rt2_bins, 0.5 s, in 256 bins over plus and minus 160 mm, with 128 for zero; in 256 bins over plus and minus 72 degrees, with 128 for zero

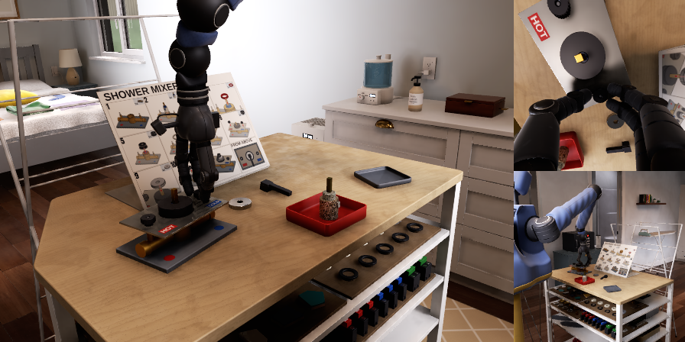R 780 41 90, 2 -2 -100, 86 -50 3, 25, tips 0 -24 177, 15 23 178, -15 23 178. Camera 233 694 420, 50 -80 -33, -85 -52 -4

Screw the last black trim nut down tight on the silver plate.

0 127 129 128 128 128 129 213 128 128 128 128 128 128 128 128 128
